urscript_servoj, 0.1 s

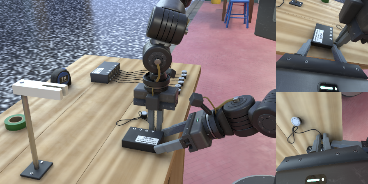R joints 92 -5 -115 54 -71 16 107, 615 -46 12, 0 0 -100, -69 72 0, 10. L joints 81 26 -122 95 8 -25 -89, 635 26 19, 61 -63 -49, -72 -69 0, 69. Torso joints 696. Camera 1010 584 467, -43 -80 -42, -88 48 -1
servoj([1.6043, -0.0831, -2.0034, 0.9342, -1.2344, 0.2834, 1.8661]) # right
rq_move(233) # right
servoj([1.4180, 0.4459, -2.1244, 1.6641, 0.1333, -0.4344, -1.5520]) # left
rq_move(95) # left
set_torso([0.696])

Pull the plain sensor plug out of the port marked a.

servoj([1.6041, -0.0834, -2.0035, 0.9332, -1.2343, 0.2839, 1.8656]) # right
rq_move(207) # right
servoj([1.4179, 0.4459, -2.1240, 1.6631, 0.1328, -0.4327, -1.5502]) # left
rq_move(117) # left
